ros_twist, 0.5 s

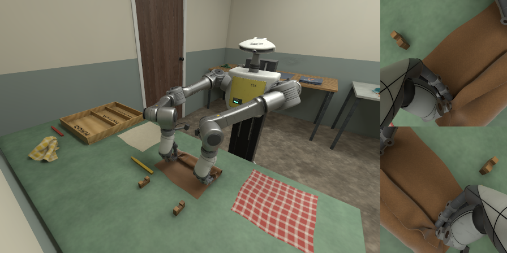R 716 -123 852, -57 -7 -82, 82 9 -57, 0, tips 18 46 132, 25 60 135, 6 61 135, -11 59 131. L 729 76 852, -56 9 -82, -81 13 57, 0, tips 18 -47 133, 26 -61 135, 6 -57 135, -11 -57 132. Base. Camera 1235 318 1410, -72 -49 -50, -58 82 3

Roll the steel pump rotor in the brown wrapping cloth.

right_twist: {linear: {x: 0.000, y: -0.002, z: 0.001}, angular: {x: 0.00, y: 0.00, z: 0.00}}
right_gripper: {position: 0.010}
right_thumb: {thumb_x: 0.000, thumb_y: -0.010, thumb_z: 0.002}
right_index: {index_x: 0.001, index_y: 0.007, index_z: 0.002}
right_middle: {middle_x: 0.000, middle_y: 0.006, middle_z: 0.002}
right_ring: {ring_x: 0.000, ring_y: 0.006, ring_z: 0.000}
left_twist: {linear: {x: -0.001, y: 0.001, z: 0.002}, angular: {x: 0.00, y: 0.00, z: 0.00}}
left_gripper: {position: 0.009}
left_thumb: {thumb_x: -0.002, thumb_y: 0.010, thumb_z: 0.002}
left_index: {index_x: 0.000, index_y: -0.009, index_z: 0.002}
left_middle: {middle_x: 0.002, middle_y: -0.004, middle_z: 0.002}
left_ring: {ring_x: 0.000, ring_y: -0.005, ring_z: 0.000}
cmd_vel: {linear: {x: 0.000, y: 0.000}, angular: {z: 0.000}}
